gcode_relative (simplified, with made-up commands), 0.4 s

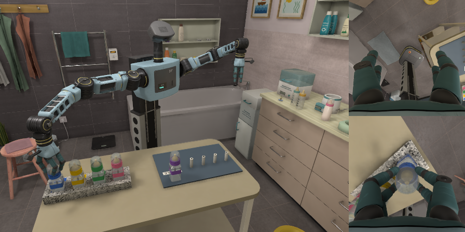R 190 -774 145, 0 0 -100, -93 -36 0, 29, tips 19 -22 130, 19 23 130, -19 22 131, -19 -23 131. L 428 364 369, 0 0 -100, 52 -86 0, 112, tips 19 66 131, 19 -66 131, -19 -66 131, -19 66 131. Base. Camera 1104 -967 757, -62 66 -42, 73 69 0

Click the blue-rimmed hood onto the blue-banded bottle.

T1 G91 G1 X-0.8 Y1.6 Z-14.3 A-0.1 B-0.1 C0.0 S13.8
T1 M100 (index) 0.0 1.0 0.0
T1 M100 (middle) 0.0 0.1 -1.0
T1 M100 (ring) 0.0 -1.0 0.0
T2 G91 G1 X-0.5 Y2.4 Z-0.5
